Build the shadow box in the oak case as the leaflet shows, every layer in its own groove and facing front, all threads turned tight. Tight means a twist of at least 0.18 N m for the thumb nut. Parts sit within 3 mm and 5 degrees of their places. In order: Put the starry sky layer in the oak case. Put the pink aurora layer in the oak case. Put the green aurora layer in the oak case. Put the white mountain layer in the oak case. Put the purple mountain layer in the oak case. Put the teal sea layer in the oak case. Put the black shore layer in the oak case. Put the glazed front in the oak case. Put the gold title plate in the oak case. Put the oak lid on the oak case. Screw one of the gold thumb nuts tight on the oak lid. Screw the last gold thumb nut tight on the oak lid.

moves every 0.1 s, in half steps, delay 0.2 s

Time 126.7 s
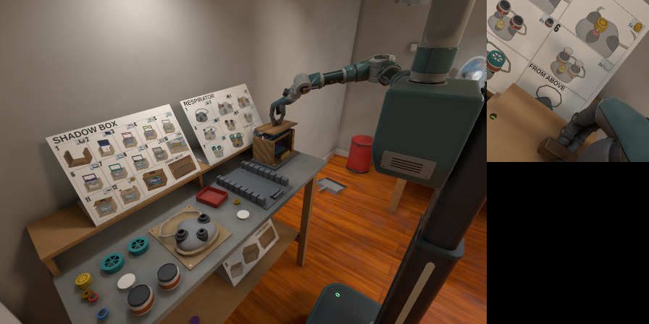C530 R539603528496600497424498565011t516534624i524560625m506560625r490543556l478542551e642541509

R493506487
R499506494
R499506496
R501506496
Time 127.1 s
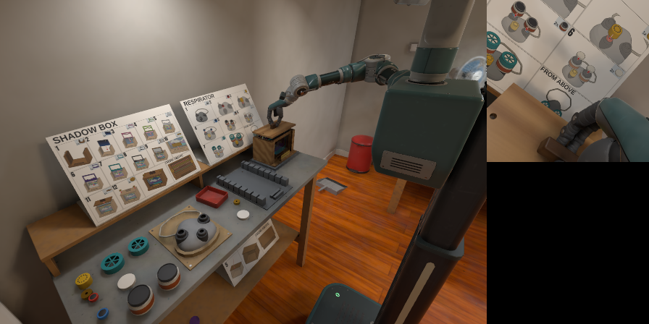C530 R536605524498600500423499564011t516534624i524560625m506560625r490543556l478542551e638541509

R501508496
R501508498
R501506498
hold
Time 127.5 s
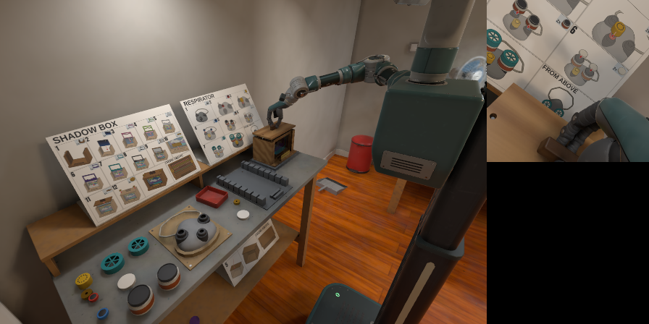C530 R536606524498600500423498564011t516534624i524560625m506560625r490543556l478542551e638541509

hold
hold
R500504498
R500510498
R499512496500500498500
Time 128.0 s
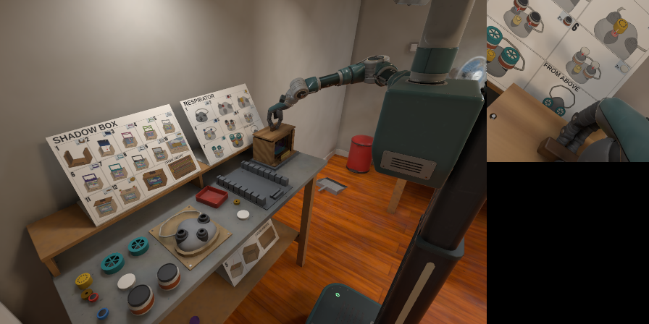C530 R536608524498600500423499564011t516534624i524560625m506560625r490543556l478542551e638542509

R501508496t501513496i499494498m500495498
Rt500504499i500498500m500498500
Rt500499500i500501500m500501500
Rt500499500i500501500
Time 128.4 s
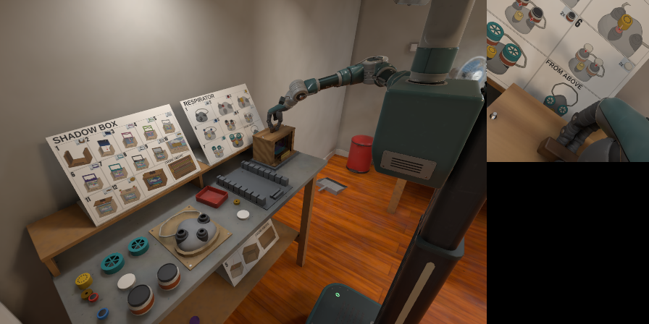C530 R536610524499600500423499564011t516533624i524560625m507560625r490543556l478542551e637542509

Rt500498500i500502500m500502500
Rt500498500i500502500m500502500
Rt500498500
Rr500499502l500499501
Rm500501500r500498506l501498505
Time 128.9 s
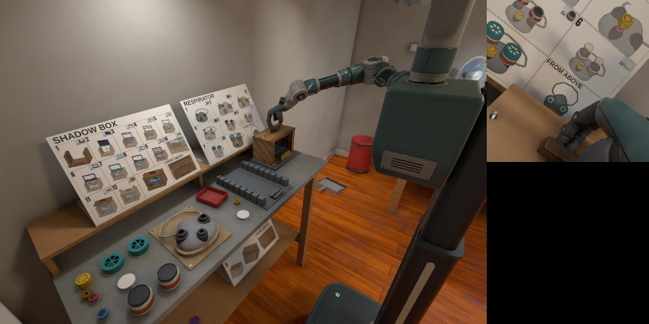C530 R536610524499600500423499564017t516530625i524563626m507563626r490543556l478542551e637542509

Ri499501500r500499505l500499503
Rr500499503l501499505
Rr500500502l501499504
Rt499500500r500500502
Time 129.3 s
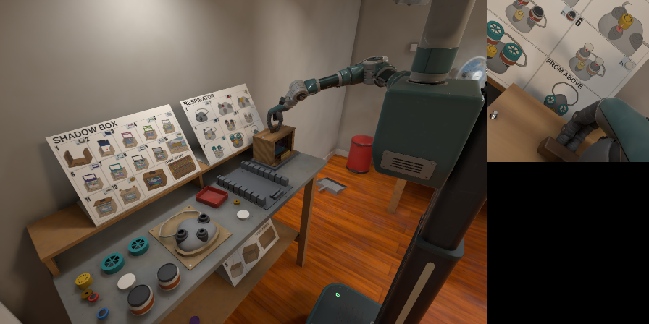C530 R536610524499600500423499564019t516530625i524564626m507564626r490541561l478540555e637542509

R500496498t499498500i500502500m500502500r500500502l500500502
R499484496t500494500i500506500m500507500r500500502l500500501
R498470490500498502500t500494500r500500502
R489466470503496503500r500500502
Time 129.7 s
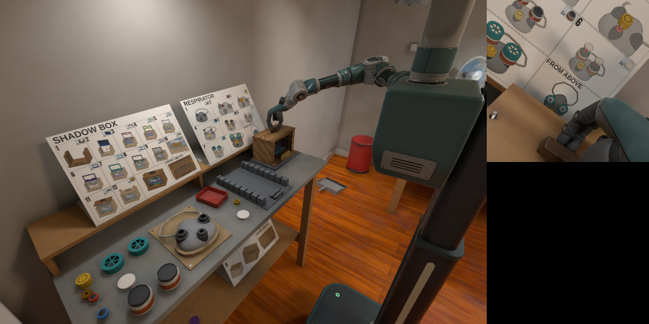C530 R536610524499600500423499564022t515528625i523565626m507565626r490541564l479539559e637542509

R477470448504494507500
R463480423507490511500
R457490406510486514500
R452496394510484516500e461504501
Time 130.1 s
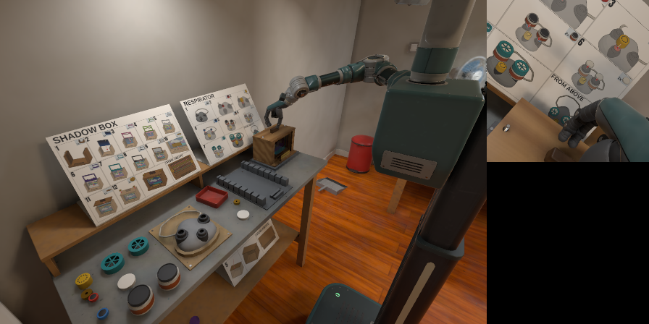C530 R533603518495600502422495562032t515524625i523570626m507571626r490541566l479539559e637541509

R451496392511482518500e457504500
R451496392511482518500
R451498392511484518500
R449498393510486514500
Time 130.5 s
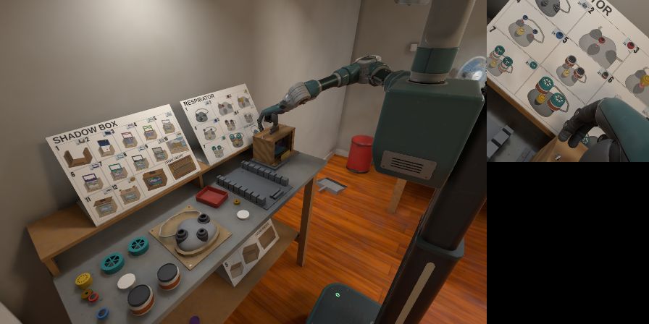C530 R523602497483598508416482551032t515523625i523570626m507571626r490541566l479539559e630541510

R449500393507488511500
R448500393503490503500
R448500393499490496500
R448502393497490488500
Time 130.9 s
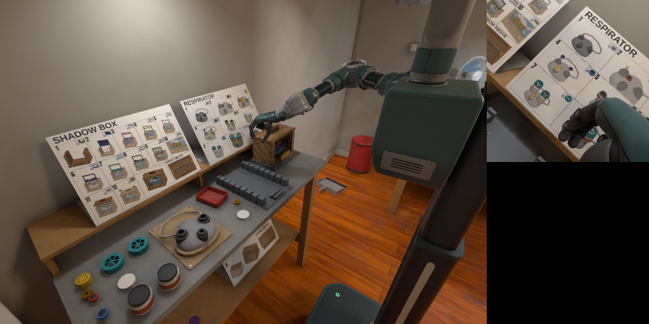C530 R512602476473596511414471542032t515523625i523570626m507571626r490541566l479539559e615545508

R448502393497490486500e397486457
R446500394496488484500
R446502396494486485500
R448508395494486485500
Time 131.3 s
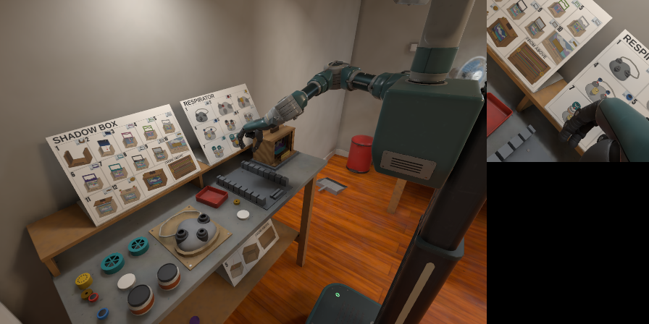C530 R502603455480598508409479536032t515523625i523570626m507571626r490541566l479539559e595544501

R451518401494488485500
R460550421496488484500
R473582449497488486500
R486606477497488488500
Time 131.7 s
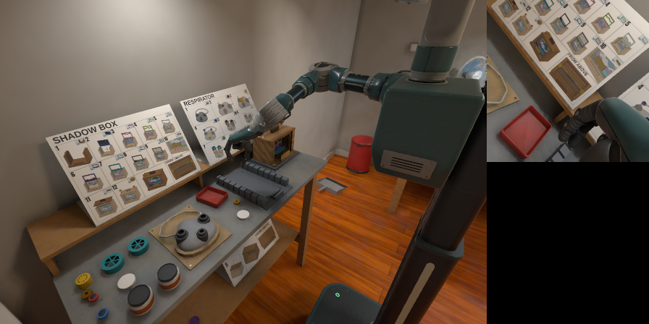C530 R492606435491600503405491528032t515523625i523570626m507571626r490541566l479539559e576543490

R496610493496492491500
R500604500499494494500
R502592501
R502574500
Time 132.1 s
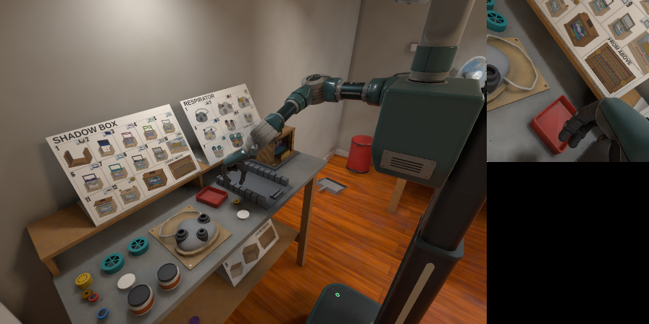C530 R489627430500600500402500522032t515523625i523570626m507571626r490541566l479539559e570553483

R501556498
R501536498
R501520498
R500508500
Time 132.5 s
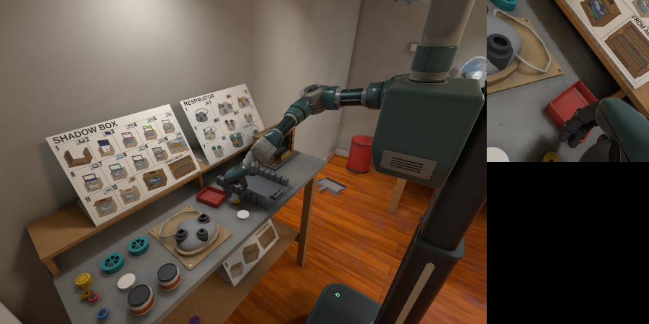C530 R489641430500600501402500520032t515523625i523570626m507571626r490541566l479539559e569563481

hold
hold
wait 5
R504508499
R506516499
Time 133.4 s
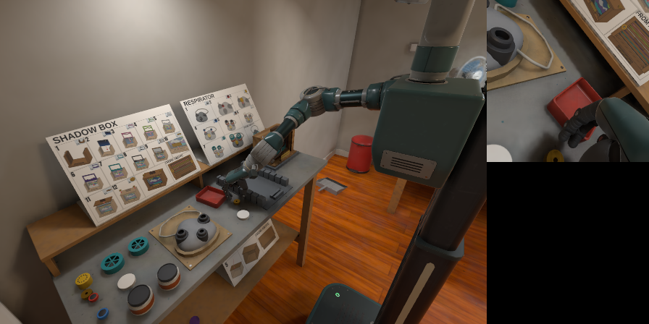C530 R489643430500600501402500521032t515523625i523570626m507571626r490541566l479539559e569564481

R505522497
R501522498
R501518498
R501512498
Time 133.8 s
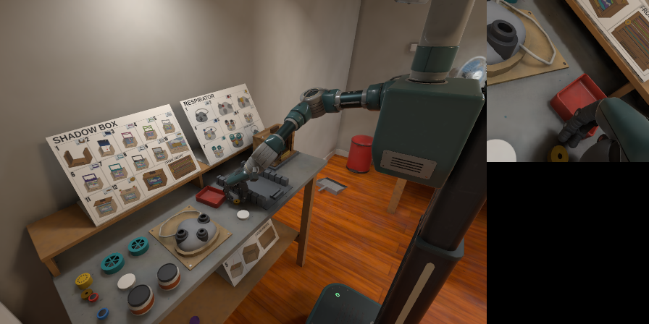C530 R490646430500600500402500521032t515523625i523570626m507571626r490541566l479539559e570566480

hold
hold
hold
Rt500507500i500494500m500494500
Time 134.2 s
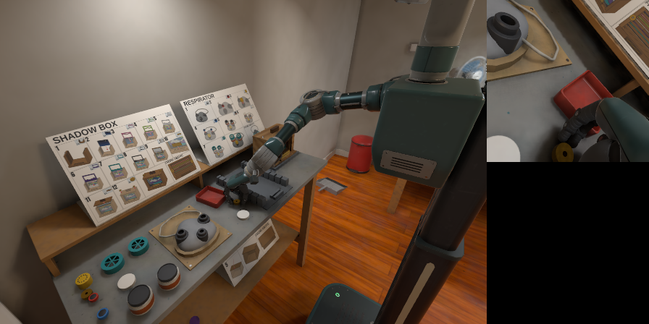C530 R490648430500600500402500521032t515523625i523570626m507571626r490541566l479539559e570568480

hold
Rt500506500i500493500m500494500
Rt500502499i500498499m500498499
Rt501507498i500496498m499497498r500500499l500500499
Rt501513496i499494498m499495498r500500497l500500497
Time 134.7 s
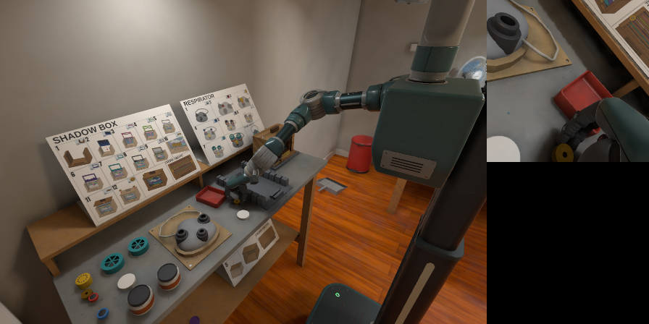C530 R490648430500600500402500521021t515529625i524564626m507565626r490541566l479539559e570568480

Rt501515496i499493498m500494498l501500497
Rt501513496r500500497
R501492498i499492498r500500497l501501498
R501478498l500500498
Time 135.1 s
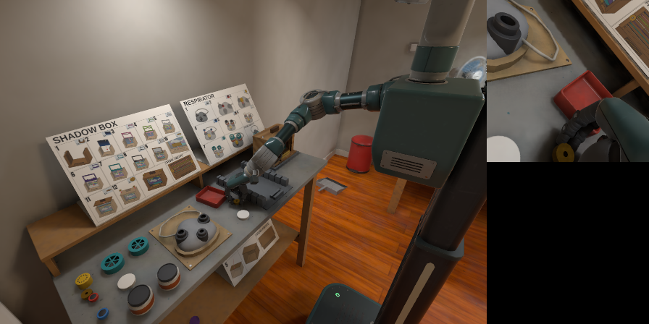C530 R490648430500600500402500521018t515531624i524564625m506564625r490541563l479539557e570568480

R500458498r500500497l500500498
R500442498l500500498
R500422498r500501497l500501498
R501406496
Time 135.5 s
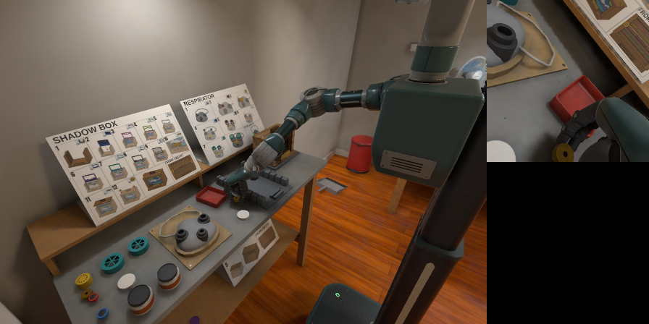C530 R490642430500600500402499521018t515531624i524564625m507564625r490541560l479540554e570565481

R501394496500502502500
R501390496501504504500r499501498l500501499
R507392502503506505500
R514396515504506507500
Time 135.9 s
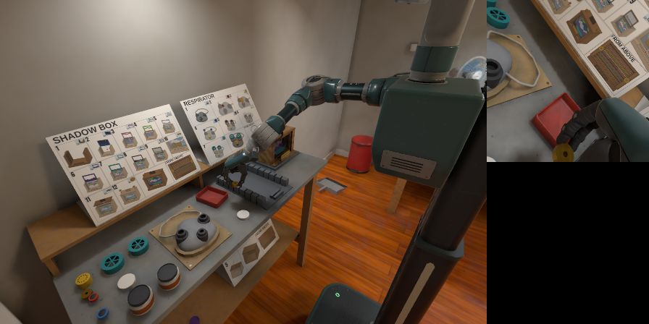C530 R490623430498600501402498522018t515531624i524564625m507564625r490541557l479541552e570554483

R525414537504506509500
R538444565505508511500
R551472584505508513500
R556490594507508513500
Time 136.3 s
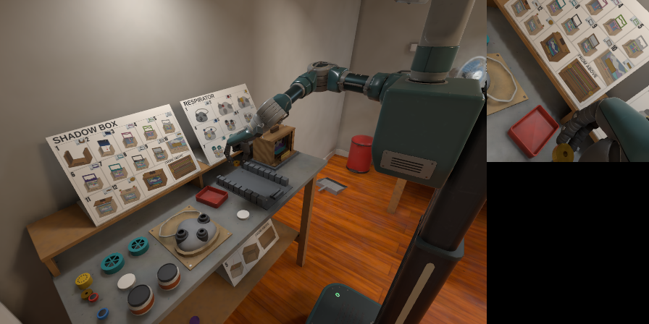C530 R493604436493600504404492526018t515531624i524564625m507564625r490542556l478541551e574543488

R557496593507508511500
R557498591507510511500
R555498592505508511500
R555498592505508511500
